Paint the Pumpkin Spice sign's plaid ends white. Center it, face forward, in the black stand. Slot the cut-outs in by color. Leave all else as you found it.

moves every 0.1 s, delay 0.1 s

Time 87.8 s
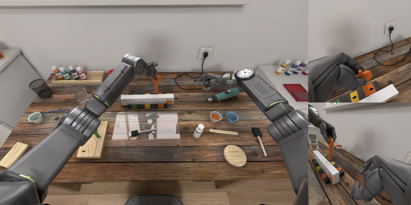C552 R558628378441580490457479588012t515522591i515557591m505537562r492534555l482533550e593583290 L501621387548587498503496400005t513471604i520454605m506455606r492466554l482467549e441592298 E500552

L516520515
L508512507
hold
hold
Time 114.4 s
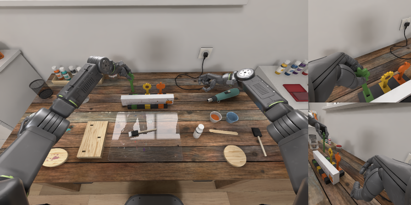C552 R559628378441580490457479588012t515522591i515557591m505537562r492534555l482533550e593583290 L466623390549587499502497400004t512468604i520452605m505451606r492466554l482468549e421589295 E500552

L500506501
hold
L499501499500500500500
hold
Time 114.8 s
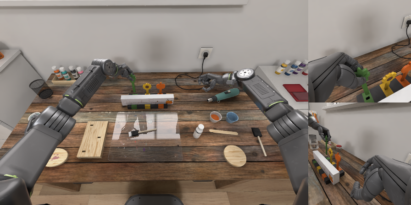C552 R559628378441580490457479588012t515522591i515557591m505537562r492534555l482533550e593583290 L467627392549587499503498400004t512468604i520452605m505451606r492466554l482468549e424589296 E500552

hold
hold
L499506493504493502500
L499512487507488503500
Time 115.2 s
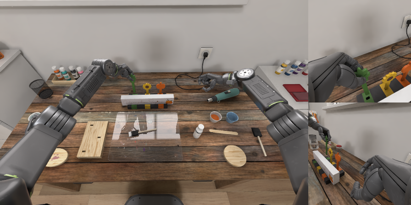C552 R558628378441580490457479588012t515522591i515557591m505537562r492534555l482533550e593583290 L467627392549587499503497400004t512468604i520452605m505451606r492466554l482468549e424589296 E500552

L499516487507488502500
L500515491
L500510496
L500506498
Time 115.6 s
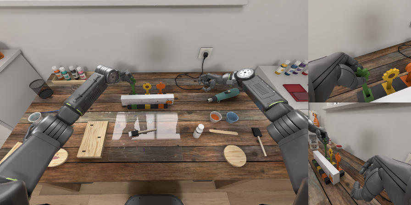C552 R559628378441580490457479588012t515522591i515557591m505537562r492534555l482533550e593583291 L467631389546588510514504401004t512468604i520452605m505451606r492466554l482468549e421594292 E500552

hold
hold
hold
hold
hold
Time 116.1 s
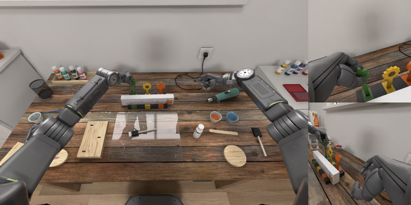C552 R559628378441580490457479588012t515522591i515557591m505537562r492534555l482533550e593583290 L467633389546588511515504401004t512468604i520452605m505451606r492466554l482468549e421595291 E500552

hold
L499498499
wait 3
L500502500
L501505500
L501507500e503499503
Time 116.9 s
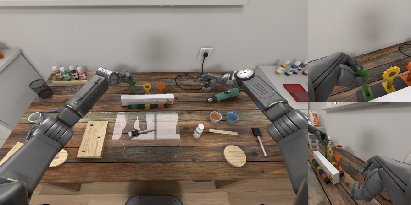C552 R559628378441580490457479588012t515522591i515557591m505537562r492534555l482533550e593583290 L467633389546588510515504401004t512468604i520452605m505451606r492466554l482468549e421595291 E500552

L500508499e502499502
L500508499
L499508499
L500506499
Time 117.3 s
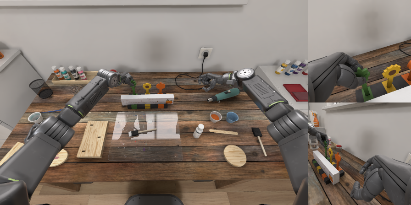C552 R559628378441580490457479588012t515522591i515557591m505537562r492534555l482533550e593583290 L467636389546588511515504401004t512468604i520452605m505451606r492466554l482468549e421595291 E500552

hold
hold
hold
hold
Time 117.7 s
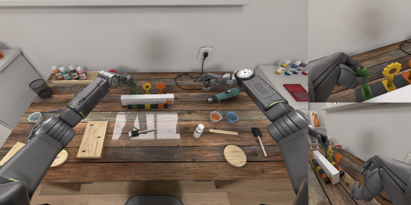C552 R559628378441580490457479588012t515522591i515557591m505537562r492534555l482533550e593583290 L467637390546588510515504401004t512468604i520452605m505451606r492466554l482468549e422595291 E500552

L499505498
L499510498t501498500
Lt500499500i500501500
L500505499t500501500i500499500m500499500
